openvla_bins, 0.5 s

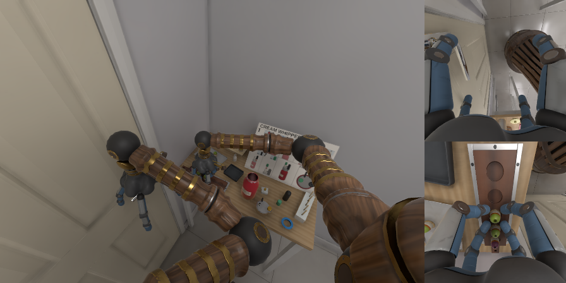R -38 198 922, 0 73 69, -96 19 -20, 40, tips 0 -30 179, 30 0 179, 0 30 179, -30 0 179. L -240 218 631, 0 73 68, 98 -13 14, 195, tips 0 110 179, 110 0 179, 0 -110 179, -110 0 179. Base. Camera 811, 0 -73 -68

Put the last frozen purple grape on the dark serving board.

126 105 119 130 124 132 52 128 128 128 128 128 128 128 128 128 128 128 128 128 128 128 128 128 128 255 128 128 128 128 128 128 128 128 128 128 128 128 128 128 128
